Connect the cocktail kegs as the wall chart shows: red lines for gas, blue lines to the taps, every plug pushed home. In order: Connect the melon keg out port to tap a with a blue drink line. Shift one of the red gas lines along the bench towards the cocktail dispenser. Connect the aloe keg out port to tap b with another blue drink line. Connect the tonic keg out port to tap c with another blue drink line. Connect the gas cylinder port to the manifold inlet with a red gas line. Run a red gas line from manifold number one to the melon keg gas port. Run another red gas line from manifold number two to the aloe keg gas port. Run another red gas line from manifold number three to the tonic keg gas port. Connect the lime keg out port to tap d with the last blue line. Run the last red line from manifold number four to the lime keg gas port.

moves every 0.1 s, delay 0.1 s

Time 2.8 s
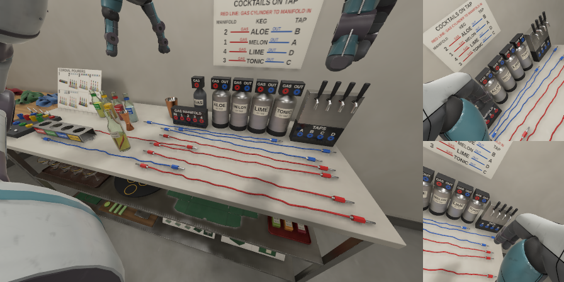C536 R539502304500600501564499577119t521486652i530630654m506630655e618487234 L450504360500600501435501424119t521514652i530370654m506370654e355533329 E540536

hold
R500498500 L500498500
R499492499e499493499 L500493499e499493499
R499485499e498486498 L499485499e498486498
R499478499e498481498 L499478499e498478497
R499474499e497479498 L499474499e497473496
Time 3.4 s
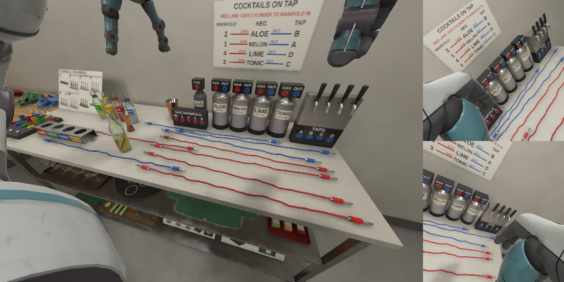C536 R539501304500600501564499577119t521486652i530630654m506630655e618487234 L450503360500600501435501424119t521514652i530370654m506370654e355533329 E540536

R499474499501500499500e497478498 L500474499501500500500e497473496
R500477500e498480498 L500476499e497476496
R500479500e498481498 L500479500e497478497
R500479500e498481498 L499479501e497477496
R500480500e498481497 L500480500e497478496
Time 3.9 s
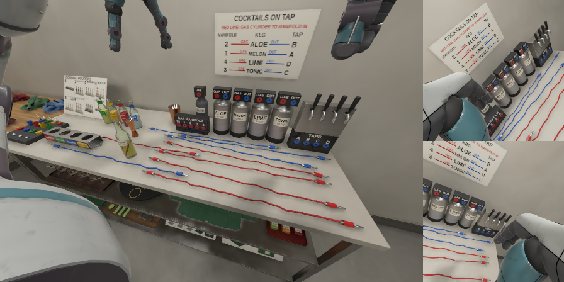C536 R541499306501600501564498577119t521486652i530630654m506630655e618488235 L452501362500600502435502424119t521514652i530370654m506370654e356530329 E540536

R500481500e498482498 L500481499500500499500e497480496
R500481499e499482498 L500481499e497479496
R499478499e498480498 L500478500e496475495
R499478500e498480497 L500478500e496473495
R500479500e498481497 L500479500e496475495
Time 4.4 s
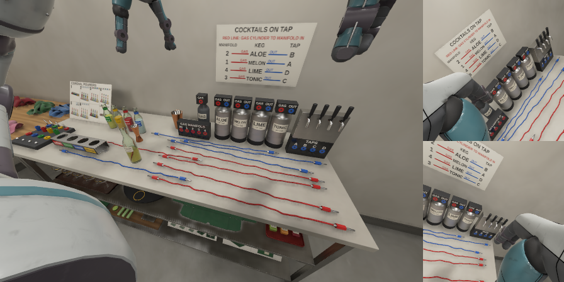C536 R543500309501600501564498577119t521486652i530630654m506630655e619489237 L454503365501600501435502424119t521514652i530370654m506370654e356528329 E540536

R501480500e498483497 L500480500e495475494
R501482501e498485498 L500483501e495475493
R501488502e499488498 L501487501e495479494
R501495502499500501500e501492497 L502494502500500501500e497486497
R502501502e502498499 L502501502e499493498
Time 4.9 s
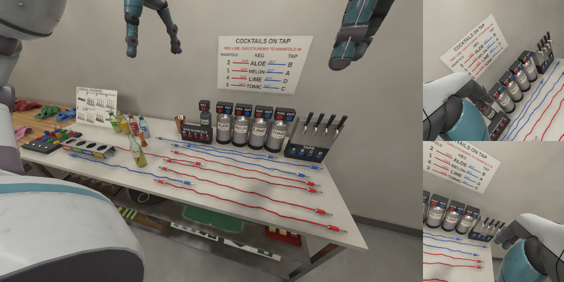C536 R546504313501600501564498577119t521486652i530630654m506630655e622494239 L458506369501600501435502424119t521514652i530370654m506370654e357529330 E540536

L501503502
hold
hold
hold
Lm500501500
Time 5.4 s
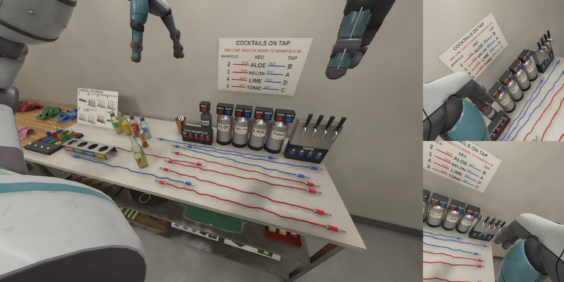C536 R547506314500600500564500577119t521486652i530630654m506630655e622495239 L458508370500600501435501424119t521514652i530370654m506370654e357529330 E540536

Li497500500m500518500
Li494500500m500549485
Li493500499m502566457
Li495500499m503551443
Lm503523458
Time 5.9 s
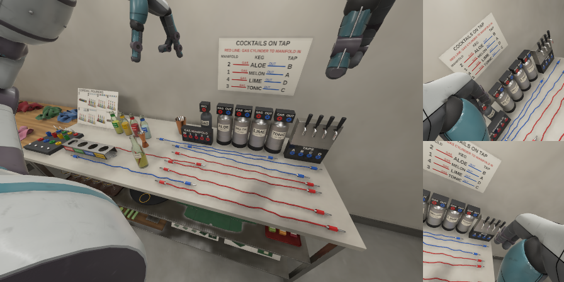C536 R547506314500600500564500577119t521486652i530630654m506630655e622495239 L458508370500600501435501424091t521514652i523371653m507433624e357529330 E540536

Lm501506481
Lm500501494
hold
hold
Ri498500500m500490500
Ri496500500m500463493
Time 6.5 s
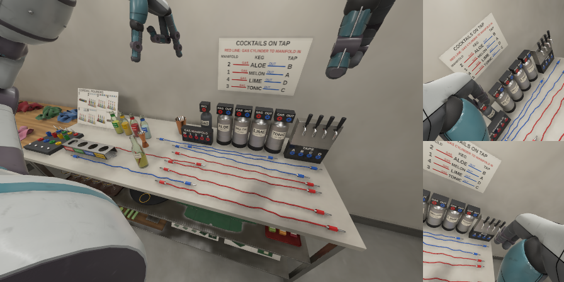C536 R547506314500600501564500577119t521486652i530630654m506630655e622495239 L458508370500600501435501424085t521514652i522371653m508445593e357529330 E540536

Ri493500499m501436468
Ri494500499m502441450
Rm503467450
hold
hold
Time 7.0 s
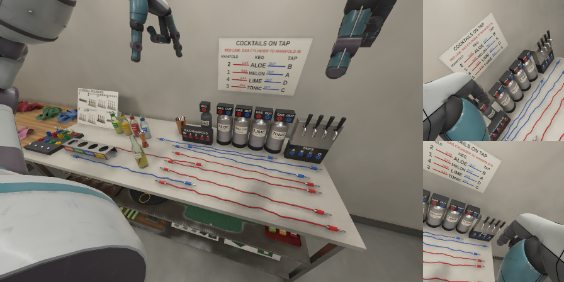C536 R547506314500600501564499577086t521486652i522629653m508556599e622495239 L458508370500600501435501424085t521514652i522371653m508445593e357529331 E540536

Rm500499497
hold
B503500506
B508500520
B515500537
B521501551
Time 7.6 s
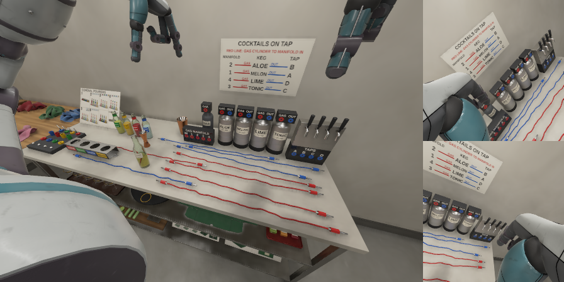C536 R547506314500600501564499577085t521486652i522629653m508554593e622495240 L458508370500600501435501424085t521514652i522371653m508445593e357529331 E540536

B526501562
B529502569
B530502572
B530502571
B527501565
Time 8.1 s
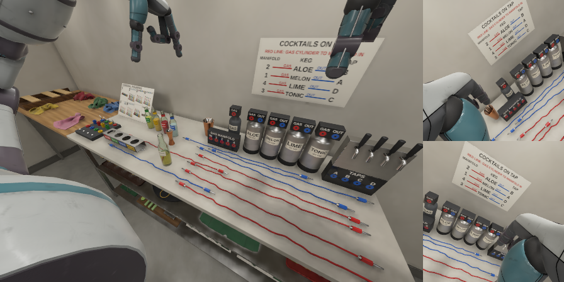C536 R547506314500600500564500577085t521486652i522629653m508554593e622495239 L458508370500600501435501424085t521514652i522371653m508445593e357529330 E540536

B522501555
B517501541
L500499498500500500500 B510500525
hold
L500499497
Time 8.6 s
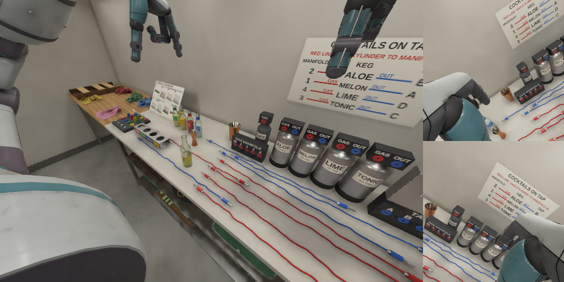C536 R547506314500600500564500577085t521486652i522629653m508554593e622494239 L458508370501600501435501424085t521514652i522371653m508445593e357529330 E540536

hold
hold
hold
hold
hold
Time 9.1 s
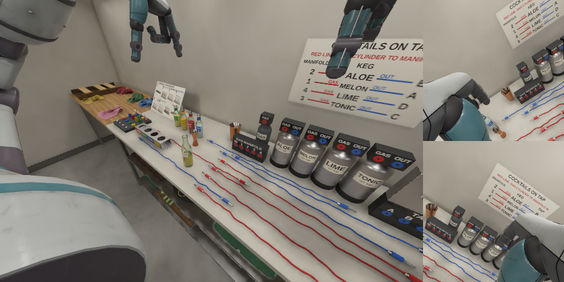C536 R547506314500600501564499577085t521486652i522629653m508554593e622495240 L458508370500600501435501424085t521514652i522371653m508445593e357529331 E540536

hold
hold
hold
E486501
E459502
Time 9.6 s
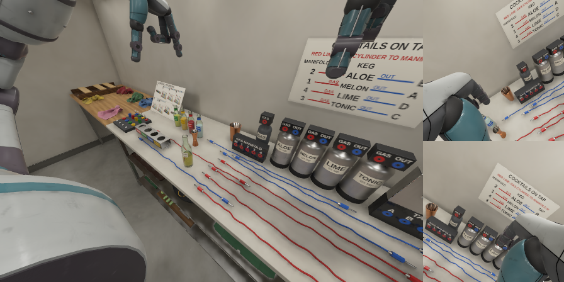C536 R547506314500600501564499577085t521486652i522629653m508554593e622495240 L458508370500600501435501424085t521514652i522371653m508445593e357529331 E540536

E425503
E396505
E381506
E385506
E408504
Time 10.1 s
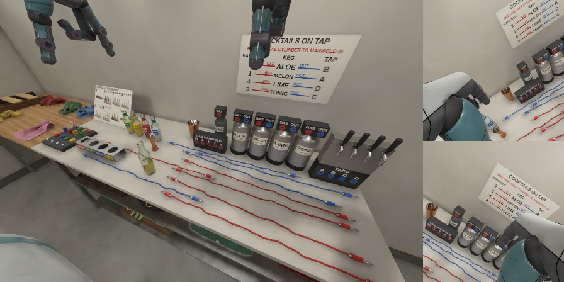C537 R512505327500600501531499595085t521486652i522629653m508554593e610494285 L409508346500600501468501405085t521514652i522371653m508445593e330529273 E519537

E443502
hold
hold
hold
hold
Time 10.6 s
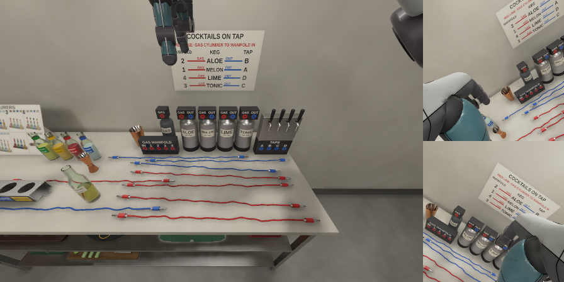C538 R480505327500600501500499600085t521486652i522629653m508554593e586494318 L376507313500600501499501400085t521514652i522371653m508445593e324528218 E500538

hold
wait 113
L499501502
L497503505500500499500
L496506508
L494508510500500498500
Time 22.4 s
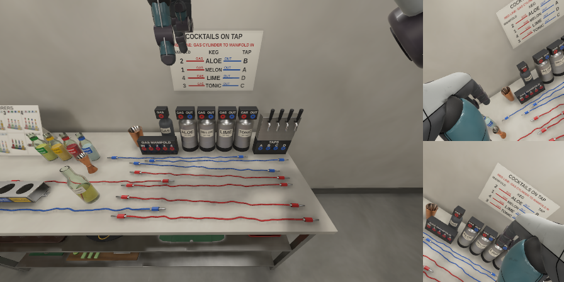C538 R480505327500600501499499600085t521486652i522629653m508554593e585494319 L375508314500600501500501400085t521514652i522371653m508445593e324529218 E500538

L492509513500500497500
L491512517500500497500e499507501
L490515519500500497500e499507500
L489517521501500497500
L487520524501500497500
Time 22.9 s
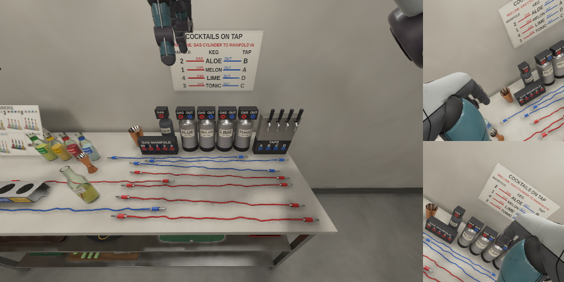C538 R480505327500600501499499600085t521486652i522629653m508554593e586494319 L371514322506600500499501400085t521514652i522371653m508445593e324532219 E500538

L487524528500501496500
L486526530500501496500
L486529530500500497500
Re500500499 L486531531501500498500e500515510
L487534532501500498500e499518513
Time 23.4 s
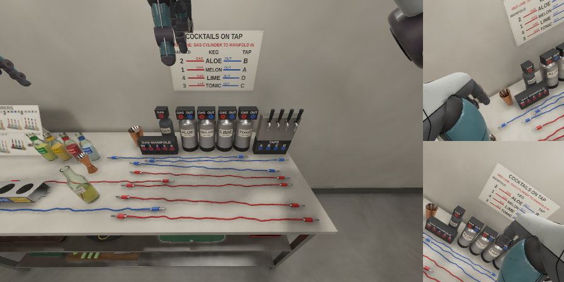C538 R480505327500600501499499600085t521486652i522629653m508554593e586494318 L364527336512599500498500400085t521514652i522371653m508445593e324537221 E500538

L487538537501501497500e500520518
L487543539e501515516
L488542536e501509511
L490543533501500500500e501507509
L491542531e502508512
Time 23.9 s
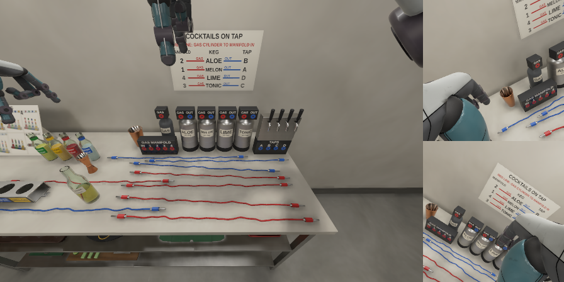C538 R480505327500600500499500600085t521486652i522629653m508554593e586494318 L358547354516599500497500400085t521514652i522371653m508445593e324545229 E500538

L492543530501501501500e502506513
L492544529500501502500e502504512
L492544528500501503500e502504512
L493542526501501503500e502504511
L494540523501501503500e502503510
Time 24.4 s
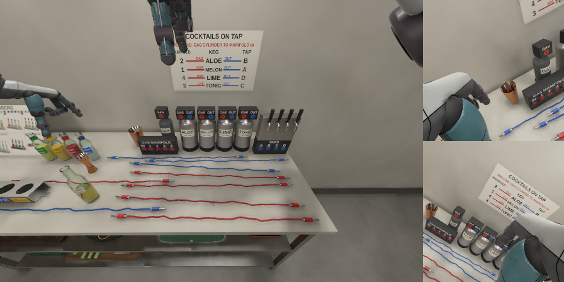C538 R480505327500600501499499600085t521486652i522629653m508554593e586494318 L354569370513599499495499400085t521514652i522371653m508445593e325549237 E500538

L494537520501501504500e503503512
L494534518500502504500e503502511
L494534516500502504500e502500509
L494531514500501504500e502501509
L495526512501501504500e502501508
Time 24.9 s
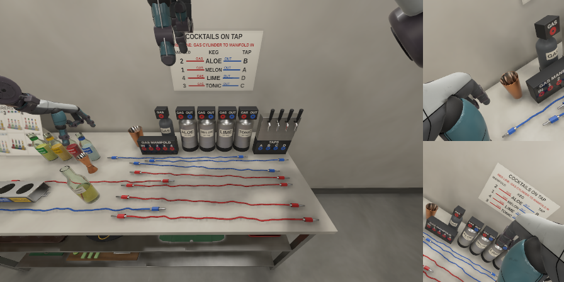C538 R480505327500600500499500600085t521486652i522629653m508554593e586493318 L351588380507600498492498400085t521514652i522371653m508445593e327550244 E500538

L495522510501501504500e502499507
L496520508500501504500e502500506
L496515507500501503500e502500507
L497512505500501502500e501500504
L498509504501501502500e500498501
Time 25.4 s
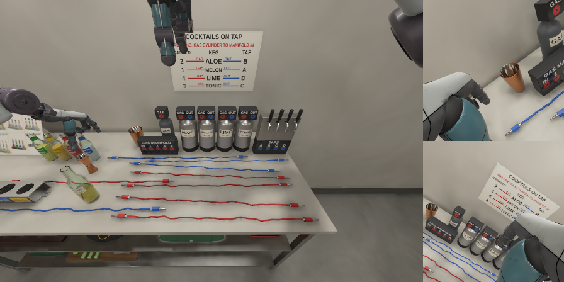C538 R480505327500600501499499600085t521486652i522629653m508554593e586494319 L348599385501600498490498400085t521514652i522371653m508445593e328551248 E500538

L499506502e500500501
hold
hold
hold
hold
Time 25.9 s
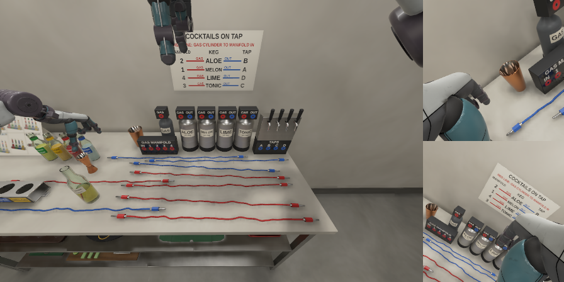C538 R480505327500600501499499600085t521486652i522629653m508554593e586494318 L348600386500600499490499401085t521514652i522371653m508445593e328551248 E500538

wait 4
R501501501500499500500i500498501 Li500502501
R503507504501495499500t500503501i499489502e511500496 L500501501t500496501i500511502
R506514508503491497500t500507502i499486502e521496490 L500503502t500493502i500514502
R511522513504489496500t500510501i500486501e528499488 L501506503t500491501i500514501
R515529516504487496500t500511501i500489500e530515494 L501507503t500490500i500511500
